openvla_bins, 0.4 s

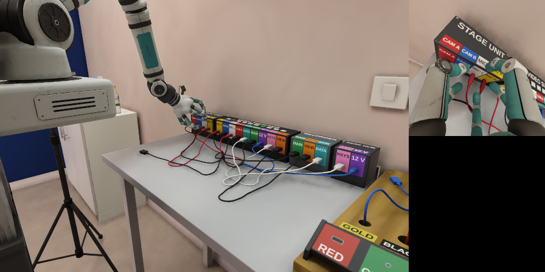R -26 -78 1120, 63 47 62, 41 48 -78, 58, tips 0 -36 146, 38 -12 146, 21 28 146, -24 32 146, -37 -12 146. Base. Camera 350, -3 -96 -29

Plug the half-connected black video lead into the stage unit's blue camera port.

97 125 97 126 89 115 85 128 127 129 128 128 129 130 131 130 128 128 129 128 128 129 128 128 128
